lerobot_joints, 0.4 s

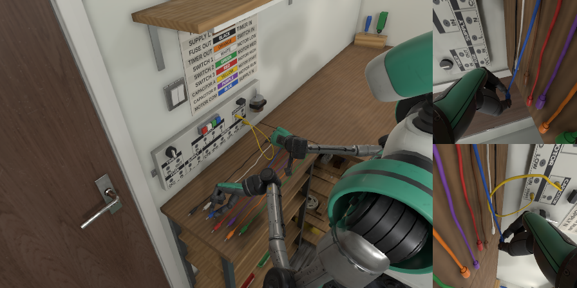R joints 16 27 -38 108 -36 -85 10, 495 -262 58, 16 -83 -54, 98 17 3, 0, tips 13 36 126, 16 58 127, 6 45 64, -10 42 57, -22 42 52. L joints 24 22 -50 104 -38 -97 17, 483 201 58, 11 83 -55, -99 10 -5, 1, tips 13 -36 124, 16 -58 125, 7 -45 63, -10 -43 56, -22 -42 51. Torso joints 283. Base. Camera 26 596 831, 56 -54 -63, -74 -66 -9
{"right_j1.pos": 16.1, "right_j2.pos": 26.9, "right_j3.pos": -38.1, "right_j4.pos": 108.4, "right_j5.pos": -36.2, "right_j6.pos": -84.9, "right_j7.pos": 10.0, "right_grip.pos": 0, "right_thumb_x.pos": 12.8, "right_thumb_y.pos": 36.1, "right_thumb_z.pos": 126.0, "right_index_x.pos": 15.8, "right_index_y.pos": 57.8, "right_index_z.pos": 127.2, "right_middle_x.pos": 6.1, "right_middle_y.pos": 44.8, "right_middle_z.pos": 64.0, "right_ring_x.pos": -10.1, "right_ring_y.pos": 41.6, "right_ring_z.pos": 56.9, "right_little_x.pos": -21.6, "right_little_y.pos": 41.5, "right_little_z.pos": 51.8, "left_j1.pos": 24.2, "left_j2.pos": 21.8, "left_j3.pos": -50.0, "left_j4.pos": 104.0, "left_j5.pos": -37.6, "left_j6.pos": -96.8, "left_j7.pos": 16.7, "left_grip.pos": 1, "left_thumb_x.pos": 13.4, "left_thumb_y.pos": -35.7, "left_thumb_z.pos": 123.9, "left_index_x.pos": 16.1, "left_index_y.pos": -58.4, "left_index_z.pos": 125.4, "left_middle_x.pos": 6.7, "left_middle_y.pos": -44.7, "left_middle_z.pos": 62.9, "left_ring_x.pos": -10.2, "left_ring_y.pos": -42.6, "left_ring_z.pos": 56.3, "left_little_x.pos": -21.8, "left_little_y.pos": -41.6, "left_little_z.pos": 50.9, "t1.pos": 282.7, "forward.pos": 0.0, "left.pos": 0.0, "turn_left.pos": 0.0}

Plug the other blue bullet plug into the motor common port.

{"right_j1.pos": 6.8, "right_j2.pos": 41.0, "right_j3.pos": -39.3, "right_j4.pos": 127.1, "right_j5.pos": -30.3, "right_j6.pos": -80.1, "right_j7.pos": 3.4, "right_grip.pos": 0, "right_thumb_x.pos": 15.9, "right_thumb_y.pos": 54.2, "right_thumb_z.pos": 120.0, "right_index_x.pos": 18.6, "right_index_y.pos": 39.5, "right_index_z.pos": 121.1, "right_middle_x.pos": 6.1, "right_middle_y.pos": 45.0, "right_middle_z.pos": 63.6, "right_ring_x.pos": -10.3, "right_ring_y.pos": 43.0, "right_ring_z.pos": 56.0, "right_little_x.pos": -21.6, "right_little_y.pos": 41.7, "right_little_z.pos": 50.8, "left_j1.pos": 17.9, "left_j2.pos": 34.1, "left_j3.pos": -53.4, "left_j4.pos": 123.0, "left_j5.pos": -33.9, "left_j6.pos": -93.0, "left_j7.pos": 8.1, "left_grip.pos": 0, "left_thumb_x.pos": 15.5, "left_thumb_y.pos": -45.7, "left_thumb_z.pos": 120.8, "left_index_x.pos": 18.1, "left_index_y.pos": -48.3, "left_index_z.pos": 121.6, "left_middle_x.pos": 6.7, "left_middle_y.pos": -44.6, "left_middle_z.pos": 63.1, "left_ring_x.pos": -10.2, "left_ring_y.pos": -43.2, "left_ring_z.pos": 55.8, "left_little_x.pos": -21.2, "left_little_y.pos": -40.8, "left_little_z.pos": 51.4, "t1.pos": 283.3, "forward.pos": 0.0, "left.pos": 0.0, "turn_left.pos": 0.0}
